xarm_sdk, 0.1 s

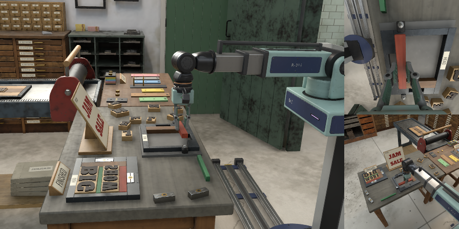R 645 114 933, 0 6 -100, 100 -1 0, 20. Camera 861 1327 1395, -14 -94 -32, -99 14 3
arm.set_servo_cartesian([644.8, 113.6, 932.9, 179.9, -3.4, 89.4])
arm.set_gripper_position(175)

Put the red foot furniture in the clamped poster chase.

arm.set_servo_cartesian([642.3, 107.9, 926.9, 180.0, -3.2, 89.4])
arm.set_gripper_position(89)
